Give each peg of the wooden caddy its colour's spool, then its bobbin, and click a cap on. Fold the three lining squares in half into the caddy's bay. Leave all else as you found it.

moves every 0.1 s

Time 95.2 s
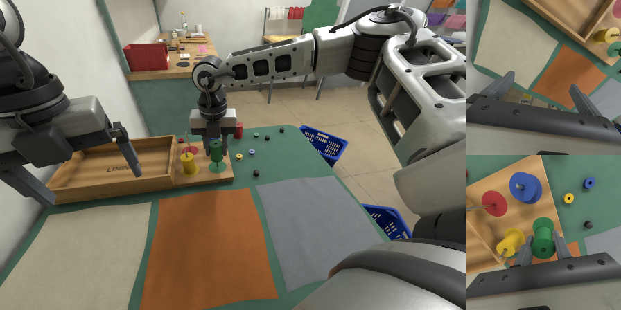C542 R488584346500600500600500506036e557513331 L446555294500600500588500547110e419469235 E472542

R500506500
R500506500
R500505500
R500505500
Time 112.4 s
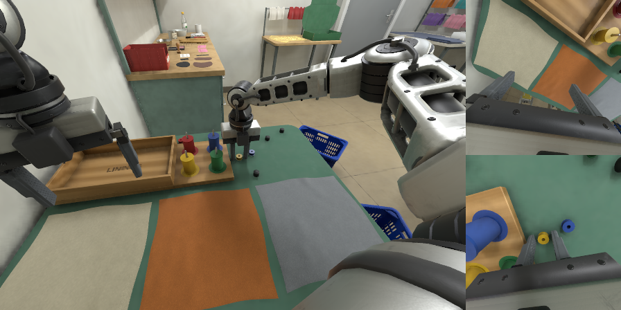C542 R505601360500600500598500518032e567522330 L446555294500600500588500547110e419469235 E472542

hold
hold
R500500500500500500468
hold
hold
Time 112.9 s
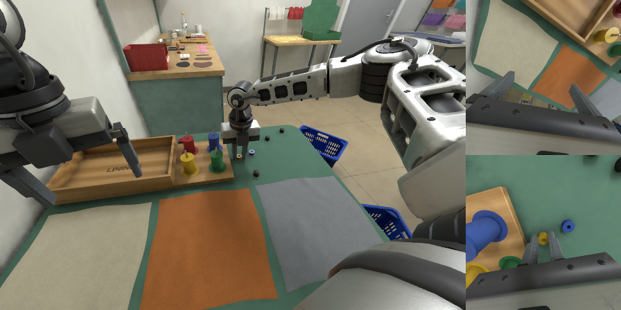C542 R505601360500600500598500518020e567522330 L446555294500600500588500547110e419469235 E472542

hold
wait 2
R500494500
R500486500
R500476500
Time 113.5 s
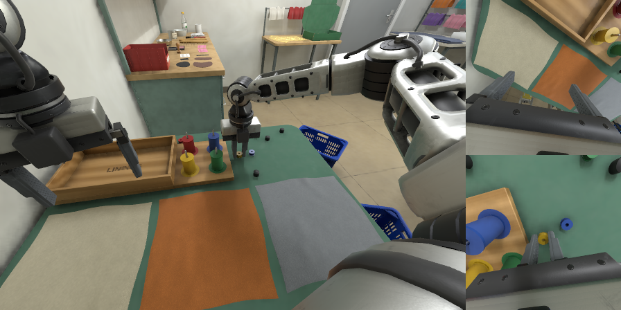C542 R505597360500600500598500518020e567521330 L446555294500600500588500547110e419469235 E472542

R500468500
R500461500
R499459499
R494460497
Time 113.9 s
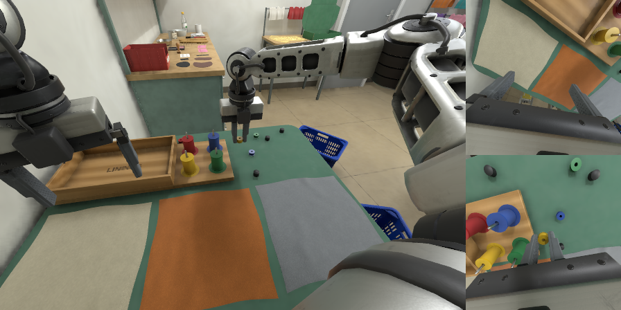C542 R505580360499600500598501518020e569516328 L446555294500600500588500547110e419469235 E472542

R488463495e491482498
R479472490
R471482485500501499500
R464491483500503500500
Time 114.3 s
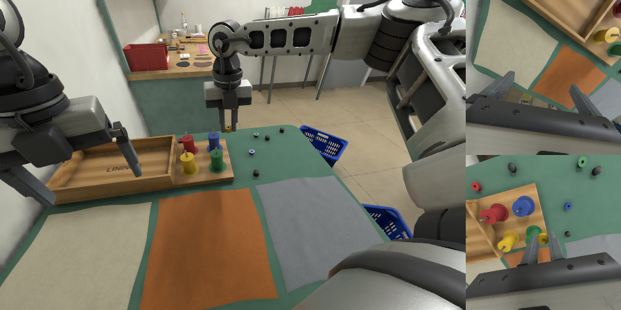C542 R494569355500600500599500517020e563509328 L446555294500600500588500547110e419469235 E472542

R462497483500504500500
R461500482499505500500
R461500481499504500500
R461501482500504500500
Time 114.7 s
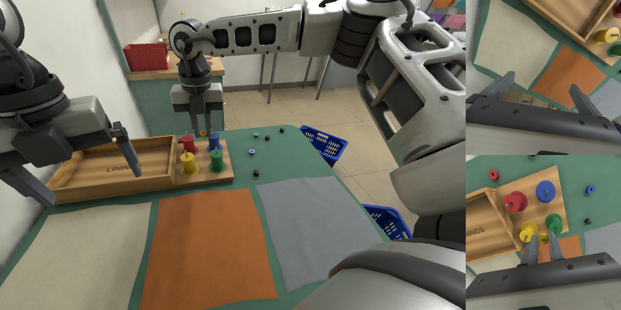C542 R478569347501600500599499511020e549507329 L446555294500600500588500547110e419469235 E472542

R464503483501504501500
R473507487500503501500e476499498
R484512492
R493513497500501500500
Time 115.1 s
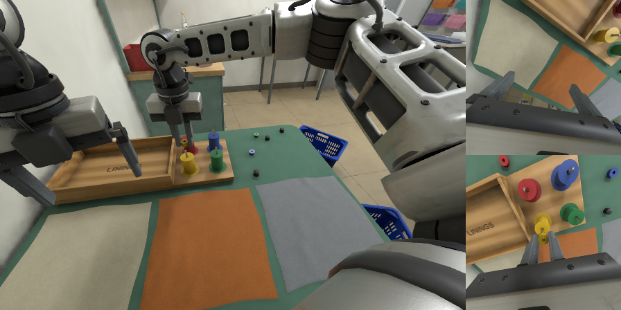C542 R468572342500600500600500507020e538508329 L446555294500600500588500547110e419469235 E472542

R498511499
R500506500
R500502500
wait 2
R500501500
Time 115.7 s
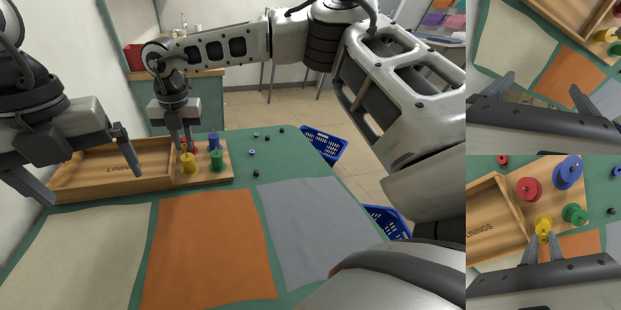C542 R467575342500600500600500506020e537509329 L446555294500600500588500547110e419469235 E472542

R500502500
R500503500
R500504500
R500506500
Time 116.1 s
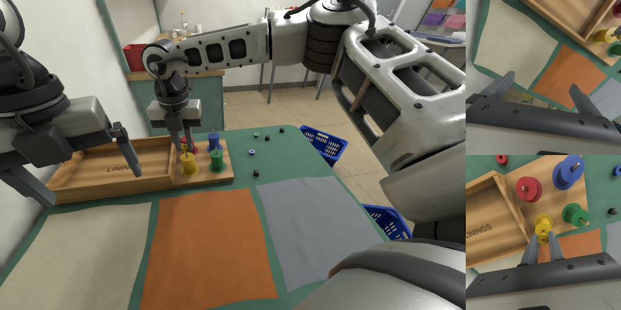C542 R467576342500600500600500506020e537509329 L446555294500600500588500547110e419469235 E472542

R500506500
R500506500
R500506500
R500506500
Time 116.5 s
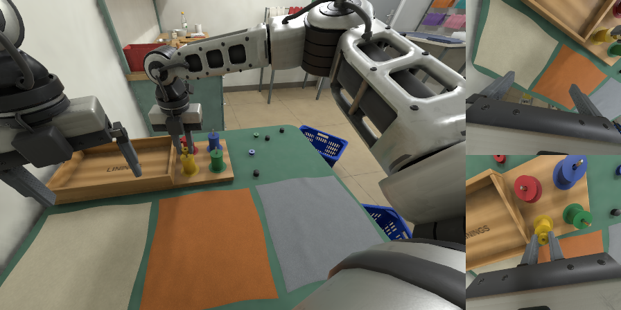C542 R467578342500600500600500506020e537511330 L446555294500600500588500547110e419469235 E472542

R500505500
R500505500
R500505500
R500505500
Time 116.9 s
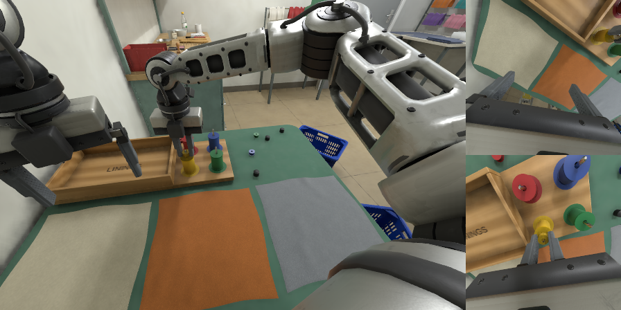C542 R467581342500600500600500506020e537512330 L446555294500600500588500547110e419469235 E472542

R500504500
R500503500
hold
hold
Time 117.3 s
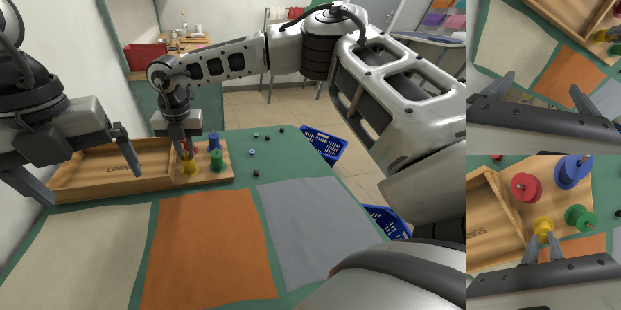C542 R467582342500600500600500506020e537512330 L446555294500600500588500547110e419469235 E472542

hold
R500500500500500500514
R500500500500500500512
hold
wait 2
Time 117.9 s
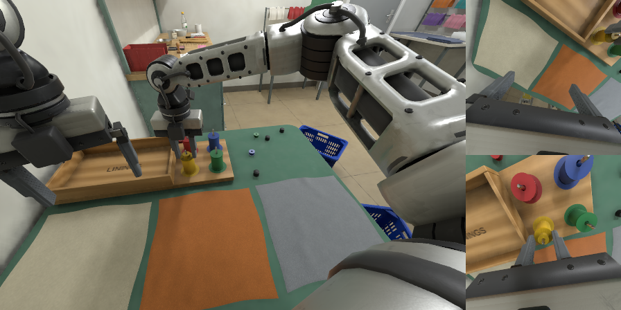C542 R467582342500600500600500506034e537512330 L446555294500600500588500547110e419469235 E472542

hold
hold
hold
hold
R500494500
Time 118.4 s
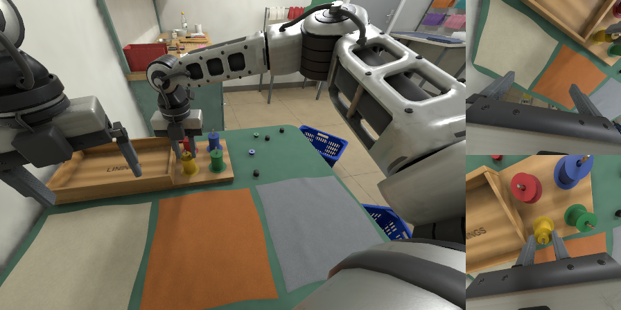C542 R467582342500600500600500506032e537512330 L446555294500600500588500547110e419469235 E472542

R501487500
R501477500
R503472501
R512476506
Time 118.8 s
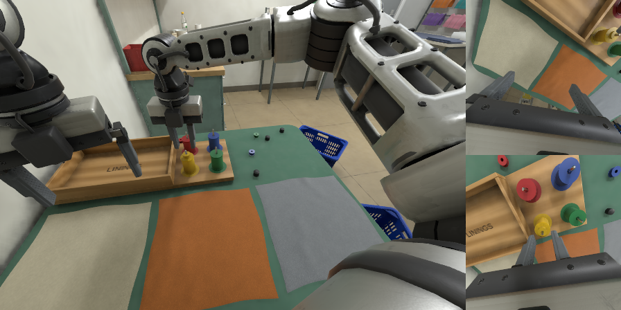C542 R468574342500600500600500506032e538509329 L446555294500600500588500547110e419469235 E472542

R523485512500499500500
R532493516
R537498518500499500500
R538500518500498500500
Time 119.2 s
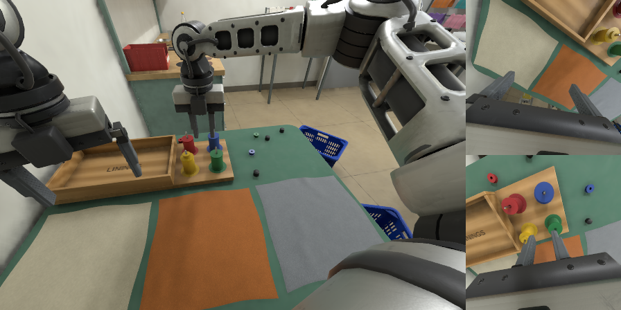C542 R483569349500600500600500508032e550508330 L446555294500600500588500547110e419469235 E472542

R538500518
R538500518500499500500e530500496
R538501519500499499500
R538500519500498499500
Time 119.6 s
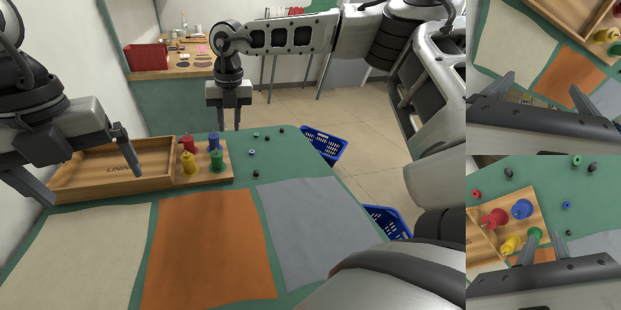C542 R497570357500600500600500510032e563509328 L446555294500600500588500547110e419469235 E472542

R538502518
R535508517500499500500
R530516515
R523527511
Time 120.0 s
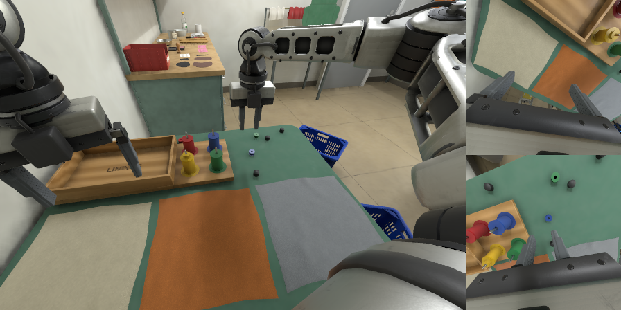C542 R513574365500600500599500512032e573512326 L446555294500600500588500547110e419469235 E472542

R516534507
R508533504
R502528502
R500521500
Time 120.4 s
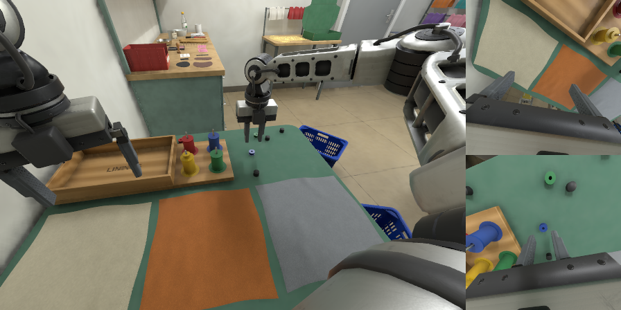C542 R516588366500600500599500512032e575518327 L446555294500600500588500547110e419469235 E472542

R500514500
R500506500
hold
R499500500
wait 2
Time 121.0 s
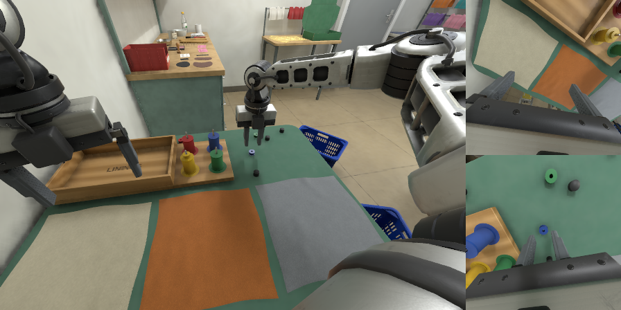C542 R516590366500600500599500511032e575520327 L446555294500600500588500547110e419469235 E472542

hold
R500503500
R500507500
R500513500e498501501
R500516499
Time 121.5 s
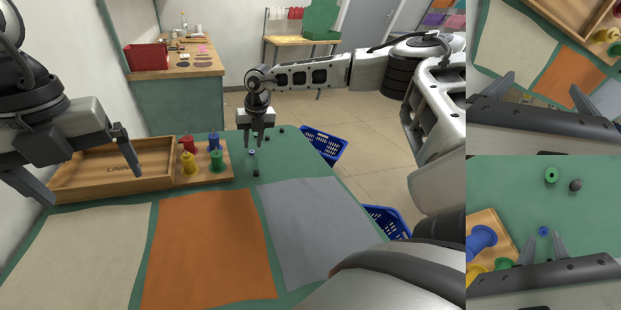C542 R516594366500600500599500511032e574520328 L446555294500600500588500547110e419469235 E472542

R500517499
R501515500
R500511500
R500507500
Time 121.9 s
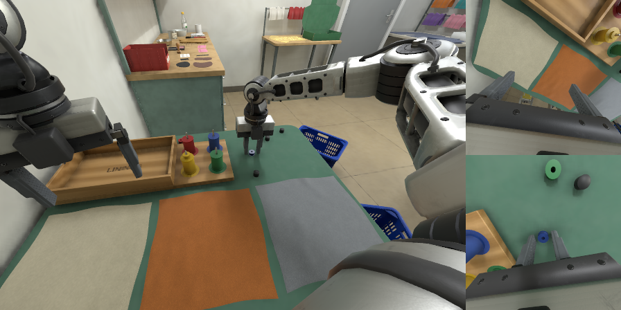C542 R516600366500600500599500511032e573523328 L446555294500600500588500547110e419469235 E472542

R500504500
hold
hold
hold
R500499500500500500468
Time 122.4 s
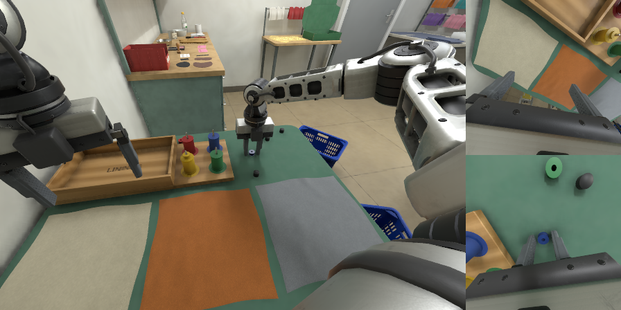C542 R516601366500600500599500511032e573523328 L446555294500600500588500547110e419469235 E472542

hold
R500500500
hold
hold
hold
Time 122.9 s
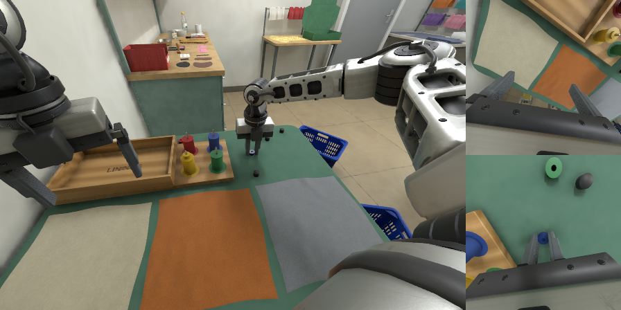C542 R516601366500600500599500511020e573523328 L446555294500600500588500547110e419469235 E472542

R500494500
R500487500
R500476500
R500468500
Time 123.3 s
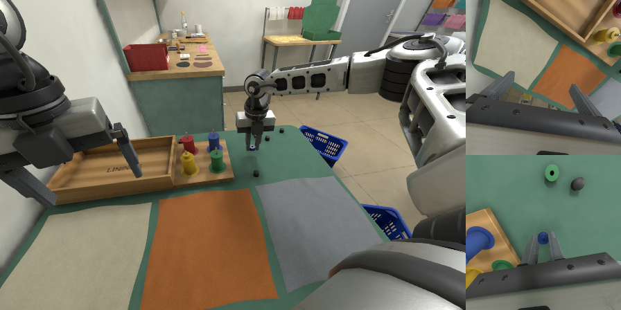C542 R516593366500600500599500511020e574521328 L446555294500600500588500547110e419469235 E472542

R500461500
R499459500
R494460500
R487463501e489483500
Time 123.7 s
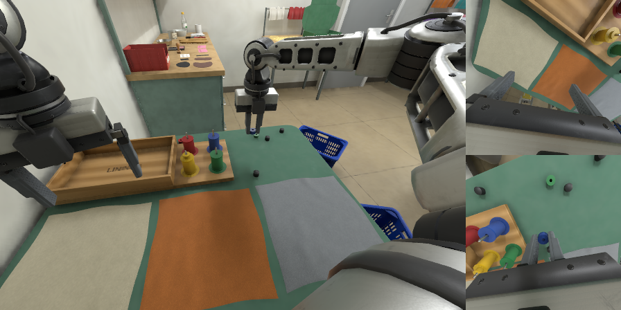C542 R514576366500600500599500511020e575515326 L446555294500600500588500547110e419469235 E472542

R477472501
R468482502500501500500
R461491503500502500500
R458497503500502500500
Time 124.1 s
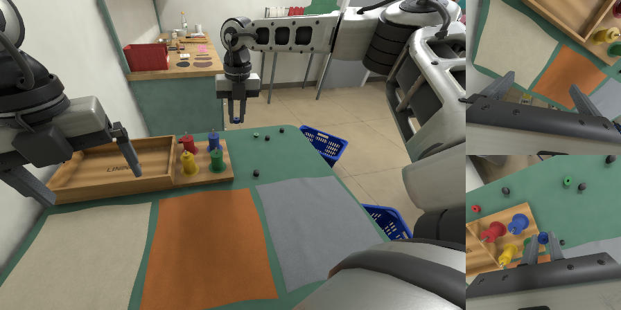C542 R500569367500600500600500510020e563510329 L446555294500600500588500547110e419469235 E472542

R457501503500502500500
R460503503500503500500
R470507502
R482512501501501501500
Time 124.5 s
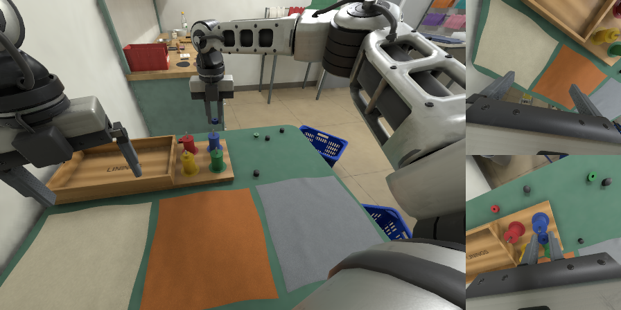C542 R485571368501600499600499507020e547511331 L446555294500600500588500547110e420469235 E472542

R492513501
R498511501
R500506500
hold
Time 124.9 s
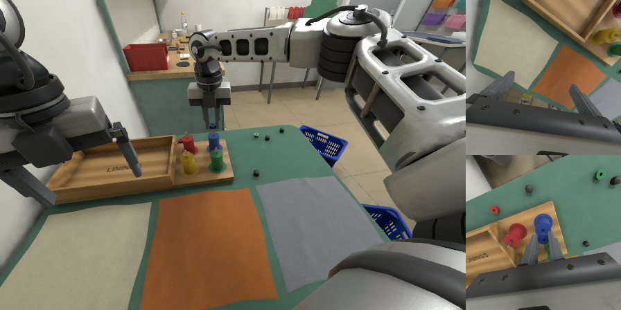C542 R484575368500600500600500506020e546513331 L446555294500600500588500547110e419469235 E472542

R500500500
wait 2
R500501500
R500502500
R500503500
R500504500
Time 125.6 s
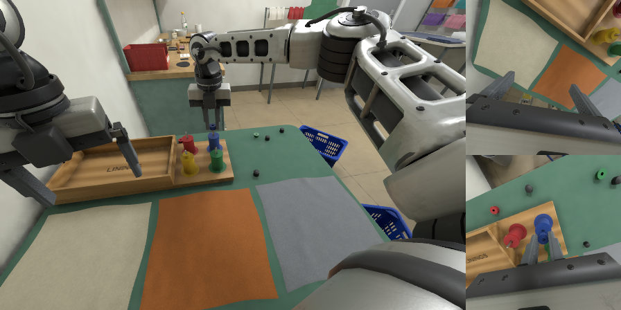C542 R484576368500600500600500506020e546514331 L446555294500600500588500547110e419469235 E472542

R500505500
R500506500
R500506500
R500506500
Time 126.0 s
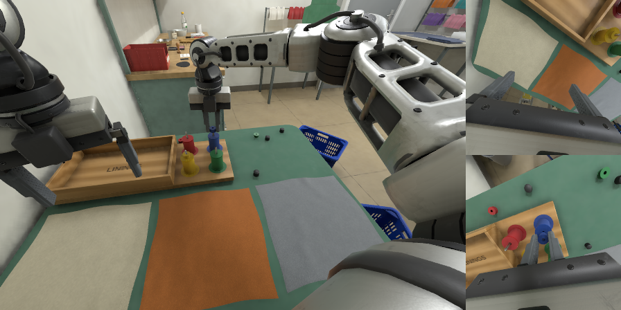C542 R484578368500600500600500506020e546515331 L446555294500600500588500547110e419469235 E472542

R500506500
R500506500
R500506500
R500505500
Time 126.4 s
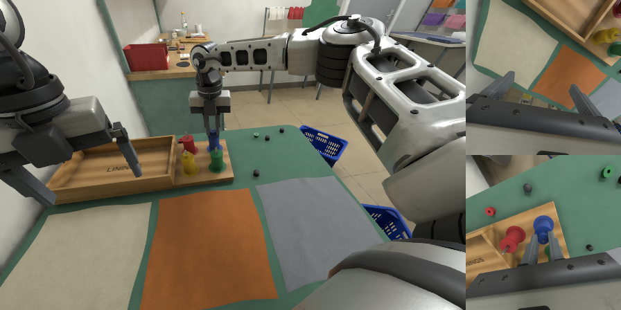C542 R484581368500600500600500506020e546516332 L446555294500600500588500547110e419469235 E472542

R500504500
R500503500
R500503500
hold
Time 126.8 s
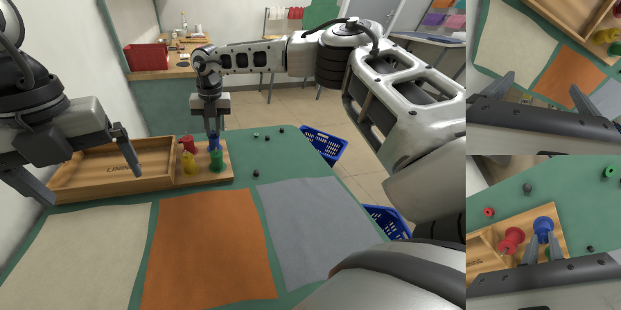C542 R484582368500600500600500506020e546517332 L446555294500600500588500547110e419469235 E472542

hold
hold
R500500500500500500514
R500500500500500500512
hold
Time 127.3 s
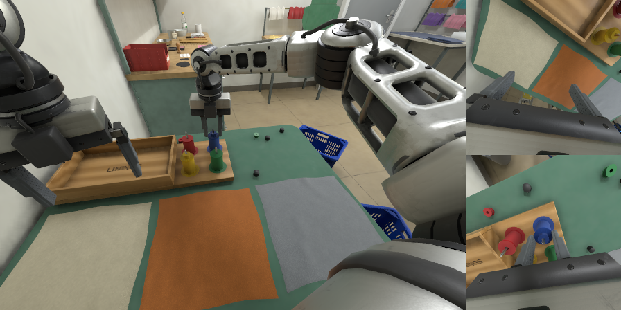C542 R484582368500600500600500506032e546517332 L446555294500600500588500547110e419469235 E472542

hold
hold
hold
R500494500
R500487500
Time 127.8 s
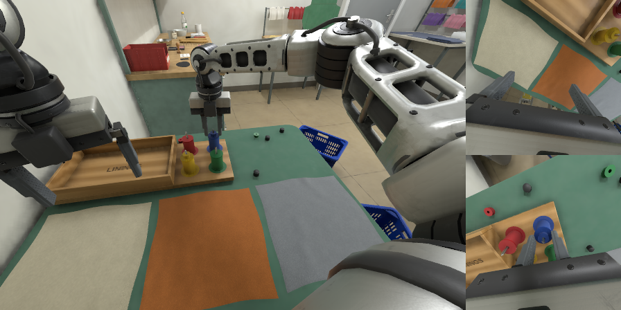C542 R484582368500600500600500506032e546516332 L446555294500600500588500547110e419469235 E472542

R501477500
R503471502
R512476508500499500500e506487497
R523485514500498500500
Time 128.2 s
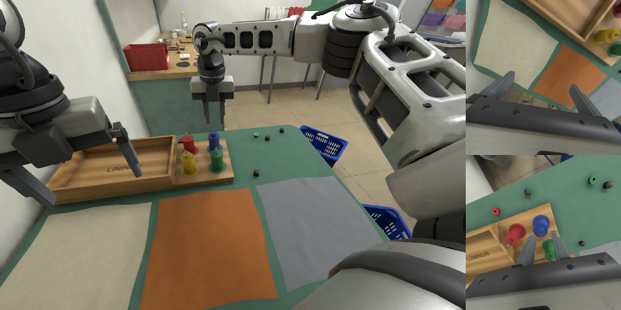C542 R487571370500600500600500507032e547512331 L446555294500600500588500547110e419469235 E472542

R531494519500498500500
R535499521500498500500
R536500522500497499500
R536500522500497499500
